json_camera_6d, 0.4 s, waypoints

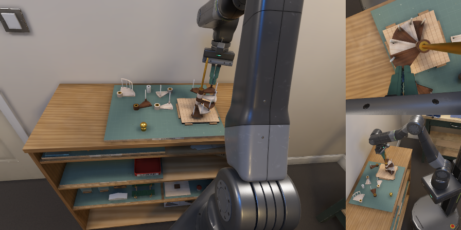R 160 -137 769, -10 86 49, -98 -16 7, 3. Base. Camera 1409, 7 -74 -67
{"arm": {"position": [0.160, -0.137, 0.769], "rotation": [-0.144, 0.479, -0.866, -0.984, -0.162, 0.074], "gripper": 0.003}, "base": [0.000, 0.000, 0.000]}

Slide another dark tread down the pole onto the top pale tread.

{"arm": {"position": [0.160, -0.136, 0.771], "rotation": [-0.144, 0.480, -0.866, -0.984, -0.162, 0.074], "gripper": 0.020}, "base": [0.000, 0.000, 0.000]}
